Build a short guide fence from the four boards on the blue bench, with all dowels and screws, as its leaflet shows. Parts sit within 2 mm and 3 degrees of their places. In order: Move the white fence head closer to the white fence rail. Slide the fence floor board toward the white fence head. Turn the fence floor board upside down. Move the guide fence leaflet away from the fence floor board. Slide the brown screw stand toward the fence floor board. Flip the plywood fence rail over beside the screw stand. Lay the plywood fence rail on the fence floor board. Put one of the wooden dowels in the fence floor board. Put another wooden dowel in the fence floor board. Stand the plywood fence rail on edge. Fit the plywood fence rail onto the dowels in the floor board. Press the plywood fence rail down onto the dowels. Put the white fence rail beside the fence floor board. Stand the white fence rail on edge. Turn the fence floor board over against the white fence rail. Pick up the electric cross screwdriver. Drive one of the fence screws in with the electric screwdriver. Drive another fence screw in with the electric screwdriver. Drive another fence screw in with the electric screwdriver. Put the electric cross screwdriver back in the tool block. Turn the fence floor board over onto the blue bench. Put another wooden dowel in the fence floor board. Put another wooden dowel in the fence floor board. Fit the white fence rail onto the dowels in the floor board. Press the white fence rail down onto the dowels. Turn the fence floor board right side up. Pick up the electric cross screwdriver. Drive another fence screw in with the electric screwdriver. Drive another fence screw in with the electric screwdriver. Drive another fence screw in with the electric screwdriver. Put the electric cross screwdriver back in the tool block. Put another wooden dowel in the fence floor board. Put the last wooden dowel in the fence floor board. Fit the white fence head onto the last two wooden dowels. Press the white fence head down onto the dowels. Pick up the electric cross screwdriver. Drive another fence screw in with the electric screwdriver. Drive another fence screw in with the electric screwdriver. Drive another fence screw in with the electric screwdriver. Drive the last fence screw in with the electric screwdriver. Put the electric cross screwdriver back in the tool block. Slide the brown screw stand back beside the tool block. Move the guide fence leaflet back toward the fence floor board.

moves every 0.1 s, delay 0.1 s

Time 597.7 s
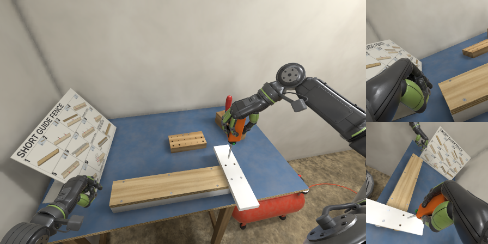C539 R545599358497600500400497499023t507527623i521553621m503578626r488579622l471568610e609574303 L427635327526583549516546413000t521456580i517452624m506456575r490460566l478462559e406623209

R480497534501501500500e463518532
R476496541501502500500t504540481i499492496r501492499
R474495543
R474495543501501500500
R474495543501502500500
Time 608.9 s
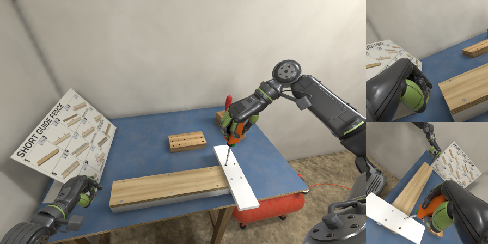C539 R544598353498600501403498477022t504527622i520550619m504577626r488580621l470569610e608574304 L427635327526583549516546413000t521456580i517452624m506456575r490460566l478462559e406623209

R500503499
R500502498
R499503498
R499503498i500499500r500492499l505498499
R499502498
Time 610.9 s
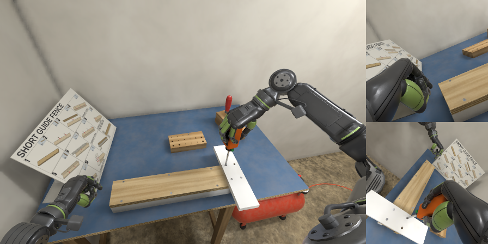C539 R544604353498600501403498477022t504527622i521550620m504577626r487580621l471569609e608576303 L427635327526583549516546413000t521456580i517452624m506456575r490460566l478462559e406623209

R500503499
R499506498
R499508498
R500510499
R500511500
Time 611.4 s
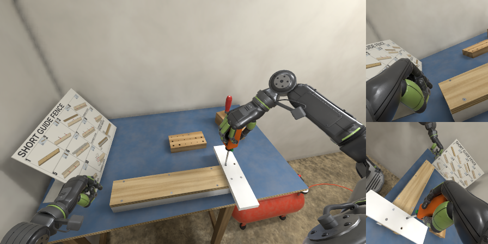C539 R544605354497600503403498477022t503526622i521550619m504577625r487580621l470569610e609577303 L427635328526583549516546413000t521456580i517452624m506456575r490460566l478462559e406623210

R500512500t516543480i499496498m501480495r501493500l502498500
R500513500
hold
R501513500
hold
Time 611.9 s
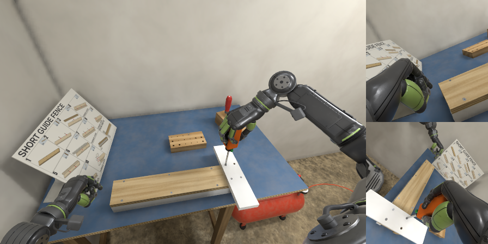C539 R544605354497600503403498477022t506527623i520550619m504577626r487579622l470568610e609577304 L427635328526583549516546413000t521456580i517452624m506456575r490460566l478462559e406623210

R500513500
R500513500
hold
R501513501
hold
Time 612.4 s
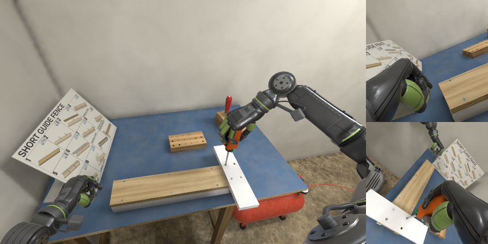C539 R544606354497600504403498477022t506527623i520550619m504577626r487579622l470568610e609577303 L427635328526583549516546413000t521456580i517452624m506456575r490460566l478462559e406623210

R500513500
R500513500
hold
R500513501
R500513501
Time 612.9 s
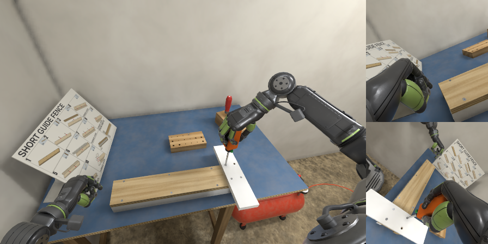C539 R544606354497600504403498477022t506527623i520550619m504577626r487579622l470568610e609577303 L427635328526583549516546413000t521456580i517452624m506456575r490460566l478462559e406623210

R501513500
R501513500
hold
R500513500
R500513500
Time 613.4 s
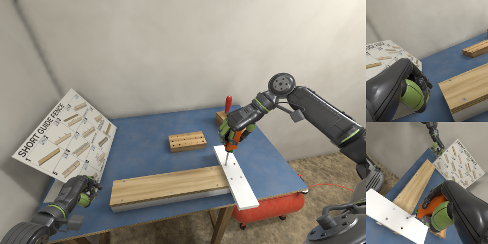C539 R544607354497600504403498476022t506527622i520550619m504577626r487580622l470568610e609577303 L427635328526583549516546413000t521456580i517452624m506456575r490460566l478462559e406623210

hold
R500513501
R500513501
R501513500
R501513500
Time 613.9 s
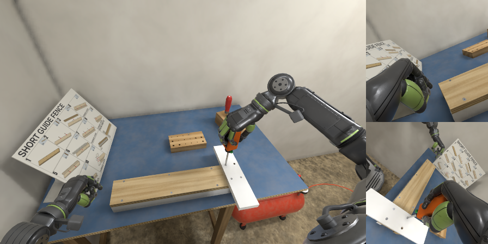C539 R544607354497600504403498476022t506526622i520550619m504577626r487580622l470568610e609577303 L427635328526583549516546413000t521456580i517452624m506456575r490460566l478462559e406623210

R500513500
R500514500
hold
hold
hold
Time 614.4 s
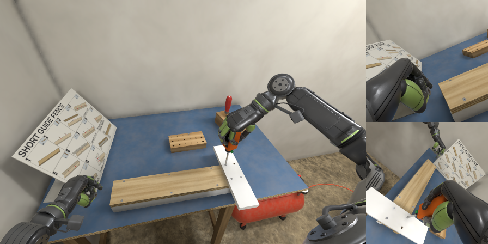C539 R544607354497600504403499475021t503526622i520547618m504577625r488580622l470569610e609577303 L427635328526583549516546413000t521456580i517452624m506456575r490460566l478462559e406623210

R500508500
R500503500
R500497500
R500490499
R500481498t512542479i500495497m501478493l503500499
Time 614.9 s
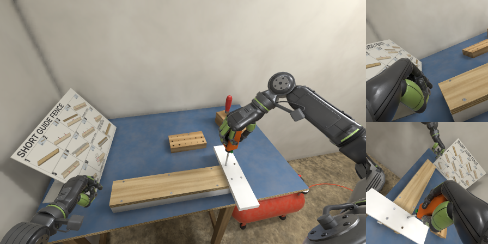C539 R544606353498600503403499476022t506527623i520550619m504578626r487580622l470568610e608577303 L427635328526583549516546413000t521456580i517452624m506456575r490460566l478462559e406623209

R499475498
R499482497t510540480i499493496
R499492498
hold
R500498499
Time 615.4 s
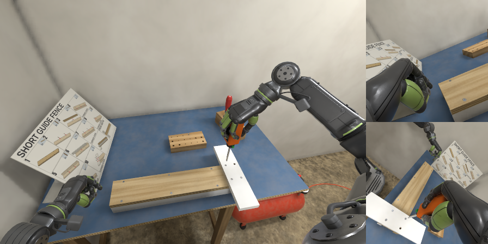C539 R544599353498600501403498477022t507528623i520551620m503578626r487580622l470568609e608575304 L427635327526583549516546413000t521456580i517452624m506456575r490460566l478462559e406623209

Rt509540481i500492496m502476493l504500500
R499498500
R492498508500503500500
R485497519500506500500t507539481r501492499
R478497530500509501500
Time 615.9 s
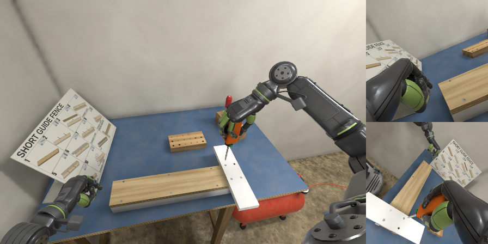C539 R543600355498600501402498479022t508528623i521551620m503578626r487580622l470567609e606576306 L427635327526583549516546413000t521456580i517452624m506456575r490460566l478462559e406623209

R474497536500511501500
R472497538500512500500t506539481
R472496538500512500500
R473496538500512500500t505539481
R473497538500512501500
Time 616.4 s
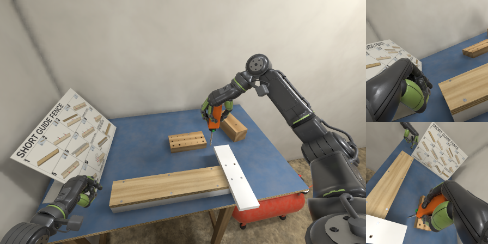C539 R528599376498600499400498500022t507528623i521550619m503578626r487579622l470567609e589582319 L427635327526583549516546413000t521456580i517452624m506456575r490460566l478462559e406623209

R472497538501512501500
R472497538501513500500t504539481r501492499
R472497538500513500500
R473499538500512501500
R477511533501509501500
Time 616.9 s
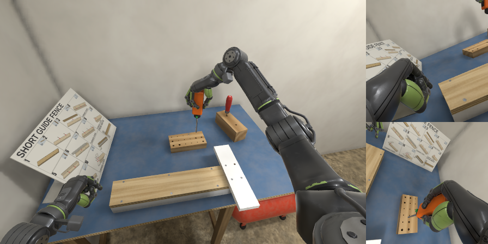C539 R513599397497600498403498523022t507528622i521550619m503578626r488580622l470568609e568578330 L427635327526583549516546413000t521456580i517452624m506456575r490460566l478462559e406623209

R482523525501506500500
R489527515t503539481r501492499l504500500
R494522508502501500500
R498513502
hold
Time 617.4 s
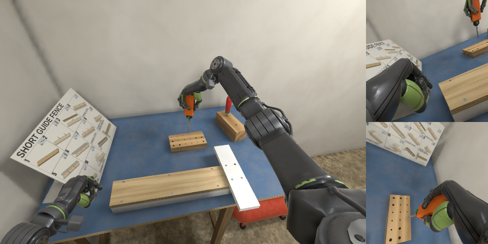C539 R506611407497600498405498530021t505528622i521549619m503578626r488580622l470568609e554575334 L427635327526583549516546413000t521456580i517452624m506456575r490460566l478462559e406623208

hold
hold
R500498498503500499500
R500499498504500498500
R500499498503500498500
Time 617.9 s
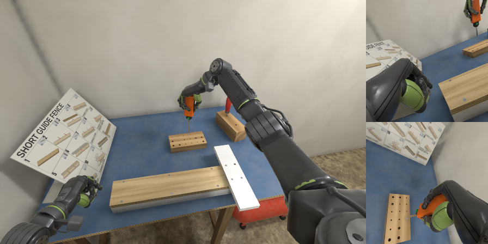C539 R506611407498600501405498530021t505528622i521549618m503578626r488580622l470568609e555576333 L427635327526583549516546413000t521456580i517452624m506456575r490460566l478462559e406623208

R499498498
hold
hold
R499501498
R499504497
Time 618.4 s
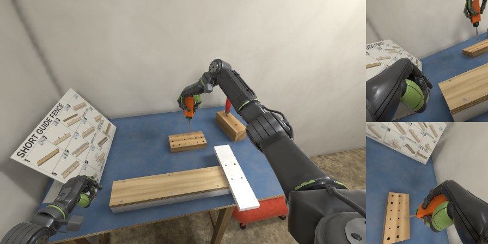C539 R506612408499600503405499530021t505528622i521549618m503578626r488580622l470568609e556577333 L427635327526583549516546413000t521456580i517452624m506456575r490460566l478462559e406623208

R500505497
R500504498
R500504498
R499504498
hold
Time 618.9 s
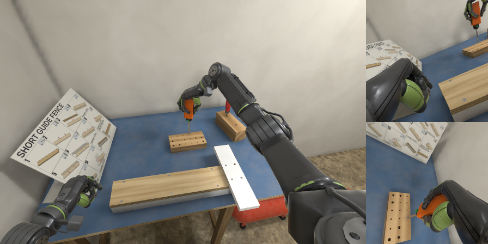C539 R505615407499600503405498530021t505527622i521548618m504578626r488580622l470568609e556579333 L427635327526583549516546413000t521456580i517452624m506456575r490460566l478462559e406623209

hold
Rt504540481i499496498m502476492r501492499
hold
hold
Ri500497499m501477493
